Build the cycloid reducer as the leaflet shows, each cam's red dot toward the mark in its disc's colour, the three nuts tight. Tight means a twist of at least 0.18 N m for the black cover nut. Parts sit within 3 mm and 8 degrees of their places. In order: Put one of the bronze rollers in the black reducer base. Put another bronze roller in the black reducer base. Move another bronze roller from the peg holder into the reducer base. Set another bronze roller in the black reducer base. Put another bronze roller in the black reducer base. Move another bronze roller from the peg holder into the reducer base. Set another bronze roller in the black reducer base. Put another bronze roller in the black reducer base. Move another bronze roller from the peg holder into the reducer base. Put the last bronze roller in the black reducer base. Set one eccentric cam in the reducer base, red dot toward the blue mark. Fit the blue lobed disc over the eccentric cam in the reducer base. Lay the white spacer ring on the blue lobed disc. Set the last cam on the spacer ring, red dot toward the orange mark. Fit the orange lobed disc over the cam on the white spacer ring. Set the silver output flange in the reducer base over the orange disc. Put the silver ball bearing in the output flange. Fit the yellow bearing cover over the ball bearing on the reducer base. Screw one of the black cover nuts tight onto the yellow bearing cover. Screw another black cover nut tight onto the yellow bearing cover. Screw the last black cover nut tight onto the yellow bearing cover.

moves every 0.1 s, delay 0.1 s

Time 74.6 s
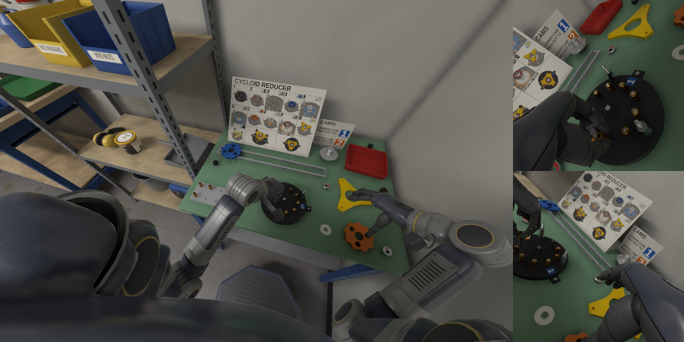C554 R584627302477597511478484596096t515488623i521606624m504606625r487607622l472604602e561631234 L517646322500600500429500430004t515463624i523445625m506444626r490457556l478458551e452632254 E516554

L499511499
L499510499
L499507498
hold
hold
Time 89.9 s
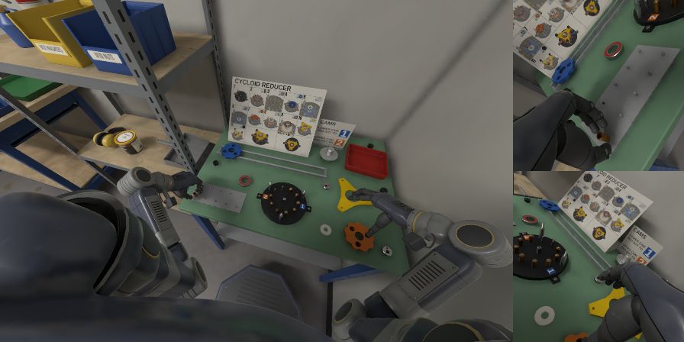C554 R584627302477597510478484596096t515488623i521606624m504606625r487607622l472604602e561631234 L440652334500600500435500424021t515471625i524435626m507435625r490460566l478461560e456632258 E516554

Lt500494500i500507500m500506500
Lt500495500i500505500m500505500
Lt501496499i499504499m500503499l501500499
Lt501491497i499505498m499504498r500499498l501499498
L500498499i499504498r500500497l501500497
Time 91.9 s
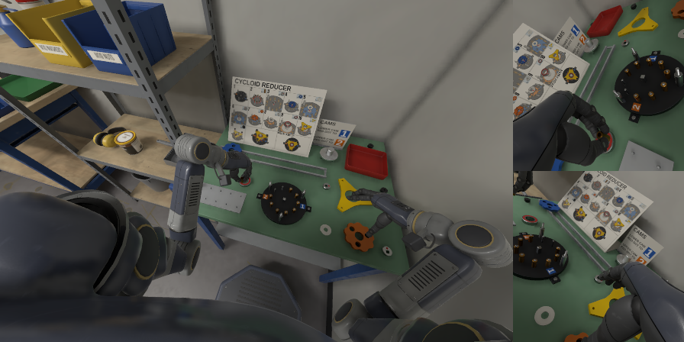C554 R584628302477597510478484596096t515488623i521606624m504606625r487607622l472604602e561631234 L495627336499600499415499447002t514462624i524446625m506443625r490458556l478459551e450629277 E516554

L551507502500507499500
L546518501500507499500
L538528501501506499500
L524532501501504499500
L511529500
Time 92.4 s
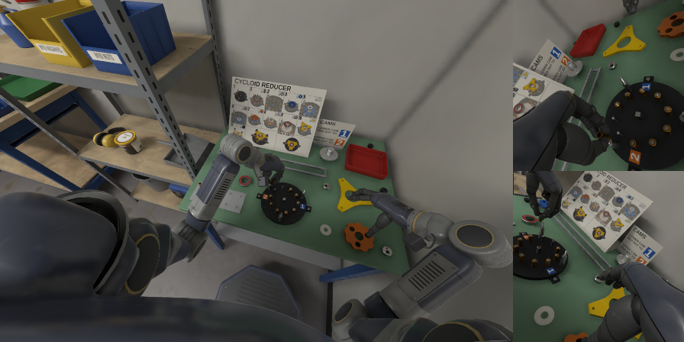C554 R584628302477597510478484596096t515488623i521606624m504606625r487607622l472604602e561631234 L520636337500600500409499458002t514462624i524446625m506443625r490457556l478459551e453628281 E516554

L502517499
L499506499
hold
hold
hold
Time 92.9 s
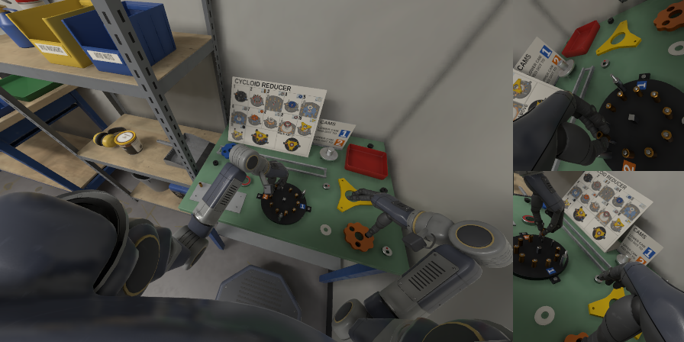C554 R584628302477597510478484596096t515488623i521606624m504606625r487607622l472604602e561631234 L521643337500600500409500458002t514462624i524446625m506443625r490457556l478459551e453629278 E516554

hold
hold
L499499499
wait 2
L499502500
L499504500500501501500
L499505499
L499506499500500500500
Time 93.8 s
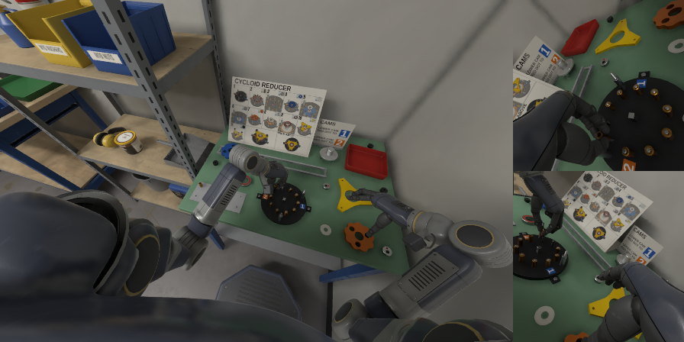C554 R584628302477597511478484596096t515488623i521606624m504606625r487607622l472604602e561631234 L521644338499600500409499459002t514462624i524446625m506443625r490457556l478459551e453629278 E516554

L499509499
L499511499
L499511499
L498511499
L499507499
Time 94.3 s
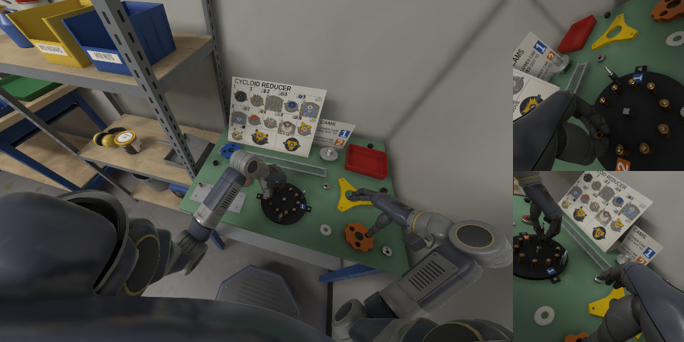C554 R584628302477597511478484596096t515488623i521606624m504606625r487607622l472604602e561631234 L521650337500600500409500459002t514462624i524446625m506443625r490457556l478459551e452630274 E516554

L499502499
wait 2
Lt501493497i499504498m500504498
Lt500497499i500501499m500502499
Lt500501500i500499500m500499500
Lt500502500i500498500m500498500
Lt500503500i500497500m500497500
Lt500504500i500496500m500496500
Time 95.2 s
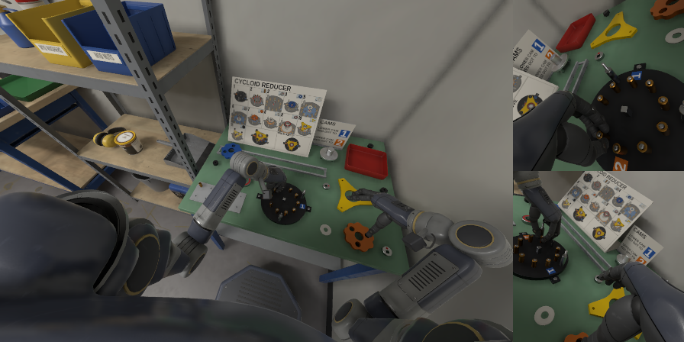C554 R584628302477597511478484596096t515488623i521606624m504606625r487607622l472604602e561631234 L521651337500600500409500459006t514464624i524444625m506441625r490457556l478459551e452630274 E516554

Lt500505500i500494500m500495500r500502504l500501504
Lm500497500r500501503l500501503
L499498499t501502501r500502506l501502505
L499493499t501501501i500499501r500501505l500500503
L499486500t501502500i500498500m500499500r500500505l500500503
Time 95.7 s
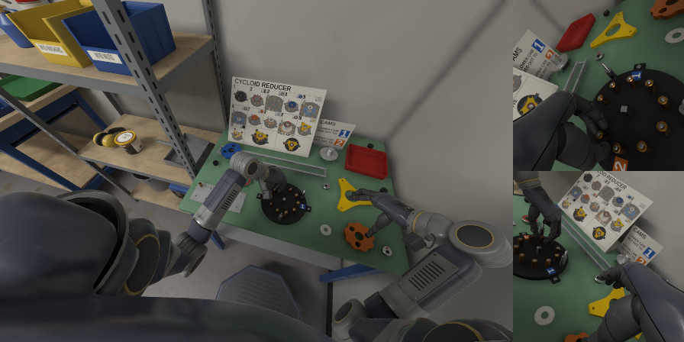C554 R584628302477597511478484596096t515488623i521606624m504606625r487607622l472604602e561631234 L521650337500600500409500459017t515469624i524437625m506437625r490459561l478460555e452630275 E516554

L497477500500499500500t500502500r500500503
L493470500500498500500i500499500r500500502l501500502
L482464501500496500500
L469461502500493500500r500501501
L458467504500491500500r500501501l500501501
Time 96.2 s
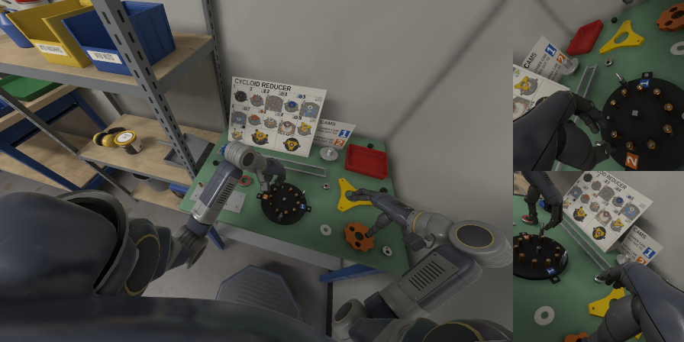C554 R584628302477597510478484596096t515488623i521606624m504606625r487607622l472604602e561631234 L515635338500600500411500454021t515471624i524435625m506436625r490459565l479460558e452628280 E516554

L452475505499490500500
L448483505499488500500
L446489505500487501500
L446495505500488501500
L445500506499488500500
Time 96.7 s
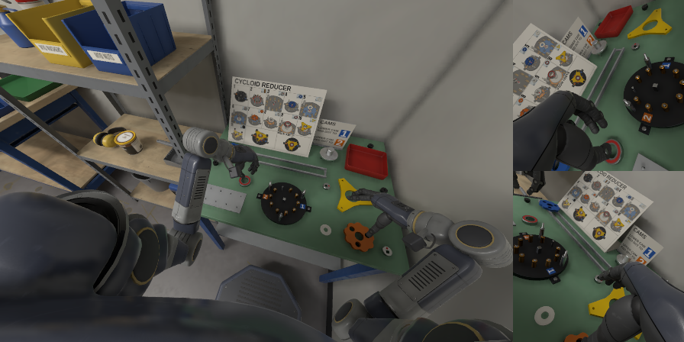C554 R584628302477597510478484596096t515488623i521606624m504606625r487607622l472604602e561631234 L491624341500600500421500438021t515471624i524436625m506436625r490460566l478461559e449629279 E516554

L445504506500488500500
L446508505500488501500
L448513505500488501500
L449518505500488501500
L453525504500489501500
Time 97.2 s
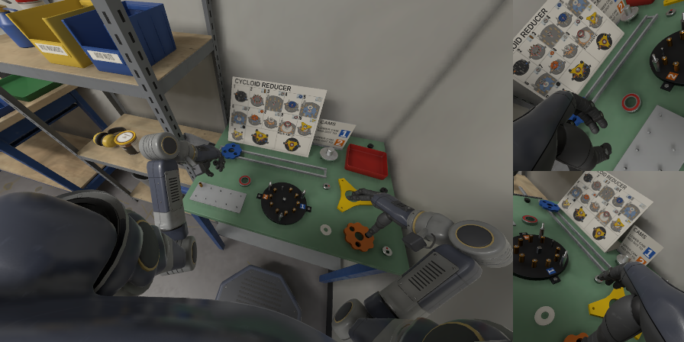C554 R584627302477597511478484596096t515488623i521606624m504606625r487607622l472604602e561631234 L459629345500600500439500420021t515471624i524436625m506436625r490460566l478461559e448630271 E516554

L459531504500490500500
L472532502500493500500
L485528500500497501500
L494516500
L499505499
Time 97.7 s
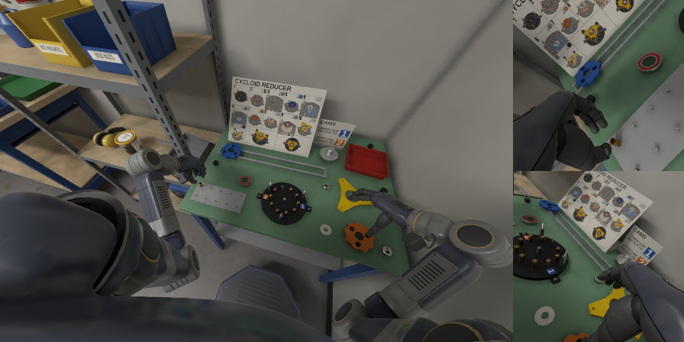C554 R584627302477597510478484596096t515488623i521606624m504606625r487607622l472604602e561631234 L442645346500600499450499413021t515471624i524436625m506436625r490460566l478461559e451631265 E516554

hold
hold
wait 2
L501499499
hold
L501500499
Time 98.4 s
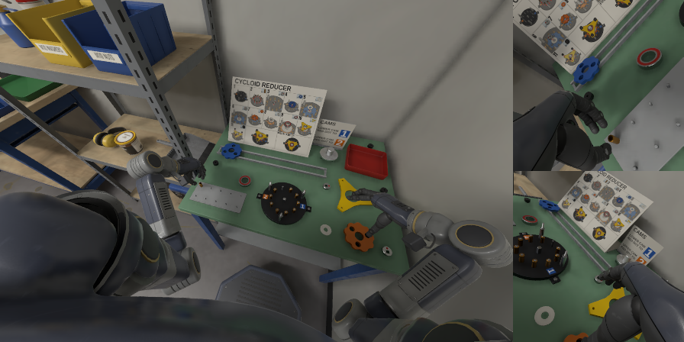C554 R584627302477597510478484596096t515488623i521606624m504606625r487607622l472604602e561631234 L443645346500600499450499413021t515471624i524436625m506436625r490460566l478461559e451631264 E516554

hold
hold
hold
L500505498501499500500
L501510497
L501510497
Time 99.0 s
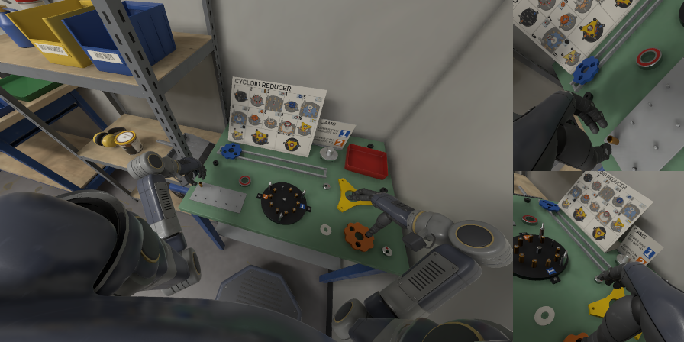C554 R584628302477597510478484596096t515488623i521606624m504606625r487607622l472604602e561631234 L443647346500600500451500413021t515471624i524436625m506436625r490460566l478461559e452632262 E516554

L500509498
L500509499
L500508499
L500505499
hold
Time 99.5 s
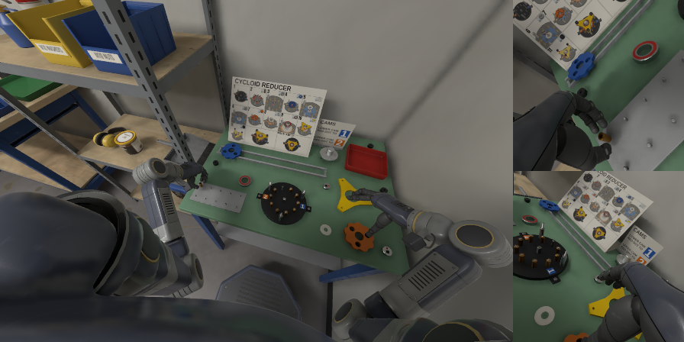C554 R584628302477597510478484596096t515488623i521606624m504606625r487607622l472604602e561631234 L443651346500600500451500413021t515471624i524436625m506436625r490460566l478461559e453632260 E516554

hold
Lt500496500i500504500m500504500
Lt500495500i500505500
Lt500495500i499505500m500504500
Lt500495500i499505500m500504500
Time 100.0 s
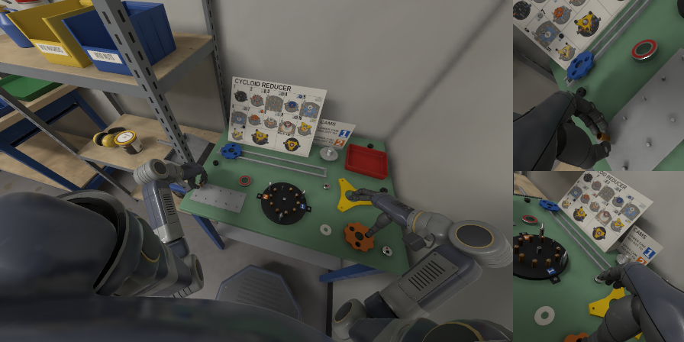C554 R584628302477597510478484596096t515488623i521606624m504606625r487607622l472604602e561631234 L443652346500600500451500413012t515467624i524440625m506440625r490460566l478461559e453632260 E516554

Lt500496500i500504500m500504500
Li500501500m500501500
Lt500493498i500503499m500503499r500500498l501500499
Lr500500497l501499497
L500498500t500496498r500500497
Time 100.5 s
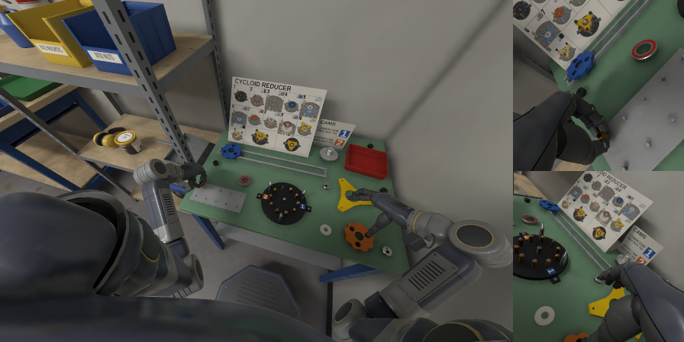C554 R584628302477597510478484596096t515488623i521606624m504606625r487607622l472604602e561631234 L443652346500600500451500413005t515462624i524444625m507442625r490460565l479461559e453632260 E516554

L500491500t500495498i499503499m499504498r500500497l500500498
L501484499t500494498i499504499m499505498r500500497l500500498
L506477498t500493498r500500497l500500498
L514473498t500492498r500500497l501499498
L529472498r500499497l501499498
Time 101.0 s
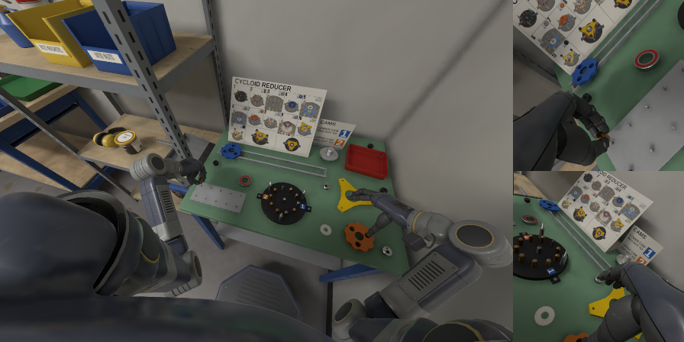C554 R584627302477597510478484596096t515488623i521606624m504606625r487607622l472604602e561631234 L446643345500600500451500413003t515462624i524445625m506443625r490460560l479460554e452632263 E516554

L541473497t500493498l500499498
L548477496500501499500
L551481496t500492497i499504498m500505498r500499498l500499498
L553485496t500490497i499505498m500506498e495499509
L553489496500501500500t500490496m500506497r499499499
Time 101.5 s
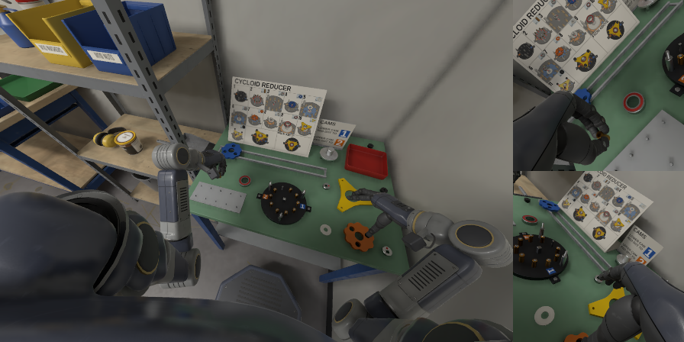C554 R584628302477597510478484596096t515488623i521606624m504606625r487607622l472604602e561631234 L469632344500600500450500413002t515461624i524445625m506443625r490459557l478458551e451631266 E516554

L553492496r499499499
L554494496t500492498r499498499
L554497496t500494498i499503499m500505498
L554499496500501499500r500499500
L553503496
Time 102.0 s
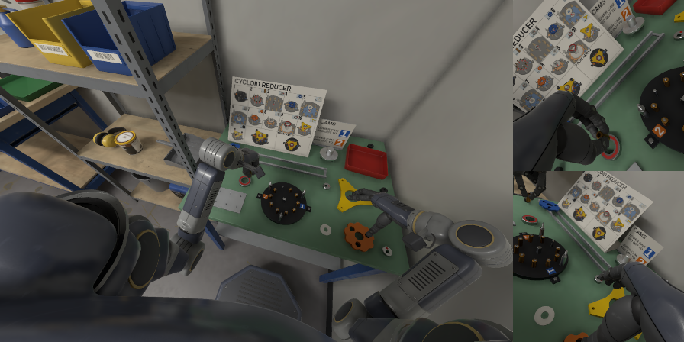C554 R584627302477597511478484596096t515488623i521606624m504606625r487607622l472604602e561631234 L502629342500600500449500414002t515462624i524446625m506443625r490457556l478458551e452629277 E516554

L552507496m500504498
L550515496t499491497m500505498
L545522496501501500500t500490497i499504499
L531527496t500489496i499505498m500506497
L517526498
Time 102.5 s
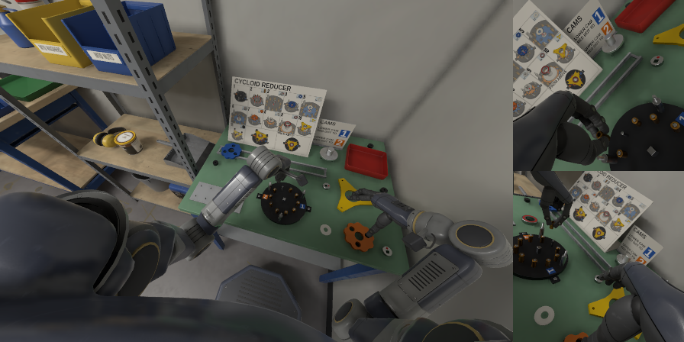C554 R584627302477597510478484596096t515488623i521606624m504606625r487607622l472604602e561631234 L526637341499600500448500415002t515461624i524446625m506443625r490457556l478458551e457627284 E516554

L506516499t500490497
L500505499500500499500t499492498i499503499
Lt499493498m500505498
Lt499493498i499502499
L499500499t499494498m500504498
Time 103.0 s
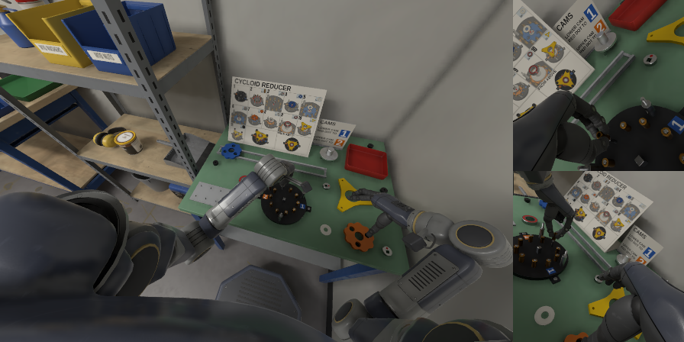C554 R584627302477597511478484596096t515488623i521606624m504606625r487607622l472604602e561631234 L529643340500600500448500415002t515462624i524446625m506443625r490457556l478458551e457628281 E516554

hold
L499500499t499495498l500500501
L499502499500501500500r500501501
L499505499t500493498
L500506499m500505498
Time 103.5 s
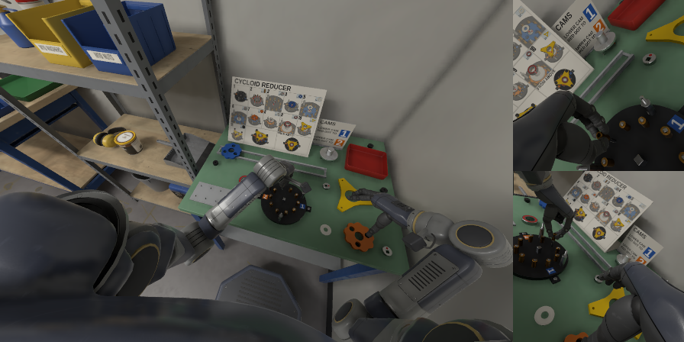C554 R584627302477597511478484596096t515488623i521606624m504606625r487607622l472604602e561631234 L529644340500600500447500415003t515462624i523446624m506443625r490458557l478458552e457628281 E516554

L500507499r500499499l500500499
L499510499
L499511499
L499511498
L499509498
